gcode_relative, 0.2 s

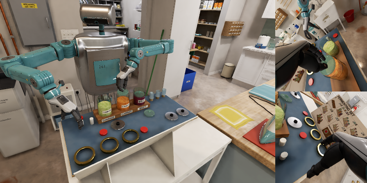R 503 -319 1025, 0 0 -100, 83 56 0, 96, tips 15 -12 123, 21 101 126, 4 106 125. L 402 -10 1079, 0 0 -100, -34 94 0, 9, tips 15 -34 125, 21 -59 125, 4 -59 126. Base. Camera 1086 -331 1480, -74 46 -49, 51 86 4

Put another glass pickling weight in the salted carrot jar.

T2 G91 G1 X-1.7 Y1.0 Z-7.4 A0.0 B0.0 C0.0 S0.0
